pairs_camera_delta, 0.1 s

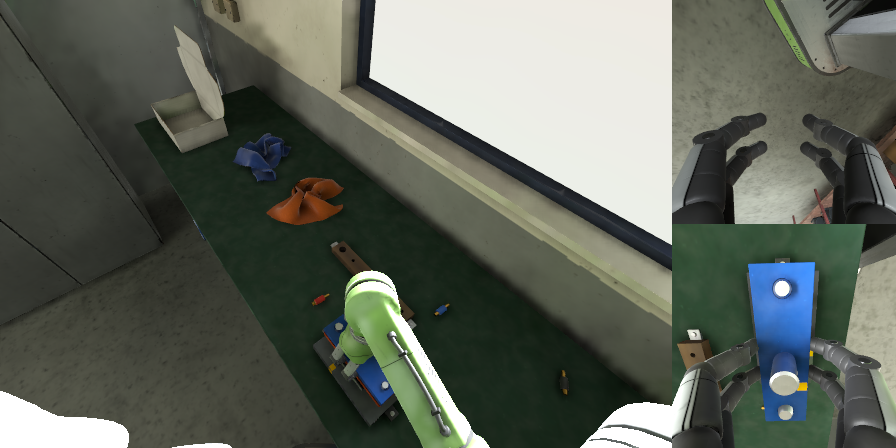R 53 280 666, 0 64 77, -79 47 -39, 49, tips 18 -32 146, 18 33 146, -18 33 146, -18 -32 146. L -365 790 739, 1 85 53, 78 33 -54, 39, tips 18 28 147, 18 -28 146, -18 -28 146, -18 28 147. Base. Head 0 50. Camera 1648, 0 -64 -77

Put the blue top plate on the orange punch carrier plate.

R: position x=+0 y=+5 z=+6 rotation rx=+0.1 ry=+0.0 rz=+0.0 grip=-15 thumb thumb_x=+0 thumb_y=+14 thumb_z=-4 index index_x=+0 index_y=-23 index_z=-7 middle middle_x=+0 middle_y=-22 middle_z=-6 ring ring_x=+0 ring_y=+21 ring_z=-6 | L: position x=+0 y=+0 z=+0 rotation rx=+0.0 ry=-0.1 rz=+0.1 grip=+1 thumb thumb_x=+0 thumb_y=+0 thumb_z=+0 index index_x=+0 index_y=+0 index_z=+0 middle middle_x=+0 middle_y=+0 middle_z=+0 ring ring_x=+0 ring_y=+0 ring_z=+0
